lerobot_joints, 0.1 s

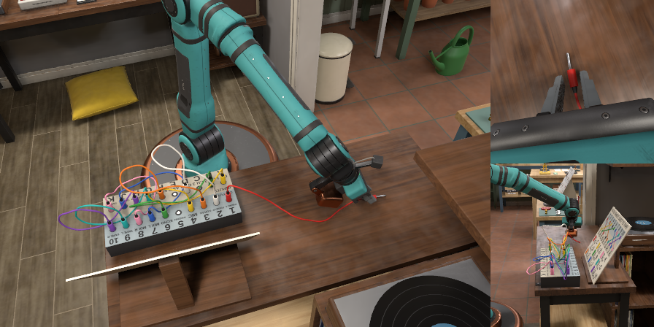R joints -44 2 116 42 48 98, 450 529 826, -12 58 -81, 98 19 0, 25. Camera 1148 280 1726, -67 -7 -74, -5 100 -6
{"j1.pos": -44.0, "j2.pos": 2.5, "j3.pos": 116.2, "j4.pos": 41.8, "j5.pos": 48.1, "j6.pos": 97.9, "grip.pos": 23}

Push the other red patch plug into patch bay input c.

{"j1.pos": -44.0, "j2.pos": 2.8, "j3.pos": 116.9, "j4.pos": 42.5, "j5.pos": 47.2, "j6.pos": 97.0, "grip.pos": 23}
